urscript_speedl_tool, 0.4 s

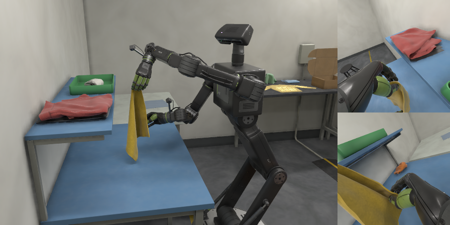R -160 567 1529, -86 34 -38, -41 -2 91, 2, tips 16 39 124, 21 56 126, 4 56 125, -13 51 122, -28 53 109. L -181 348 1466, -41 91 -2, -3 1 100, 2, tips 15 -38 124, 21 -56 125, 4 -55 125, -12 -50 122, -27 -52 109. Base. Camera 1574, 0 31 95, 100 1 0

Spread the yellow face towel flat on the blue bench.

speedl(in_tool([0.041, -0.017, -0.036, 0.24, -0.27, -0.35]), a=5) # right
rq_move(251) # right
set_thumb([-0.002, -0.003, 0.001]) # right
set_index([0.000, 0.000, 0.000]) # right
set_middle([0.000, 0.000, 0.000]) # right
set_ring([0.000, 0.000, 0.000]) # right
set_little([0.000, 0.000, 0.000]) # right
speedl(in_tool([-0.029, -0.072, -0.031, -0.11, -0.05, 0.44]), a=5) # left
rq_move(252) # left
set_thumb([0.000, 0.000, 0.000]) # left
set_index([0.000, 0.000, 0.000]) # left
set_middle([0.000, 0.000, 0.000]) # left
set_ring([0.000, 0.000, 0.000]) # left
set_little([0.000, 0.000, 0.000]) # left
set_base([0.000, 0.000, 0.000])
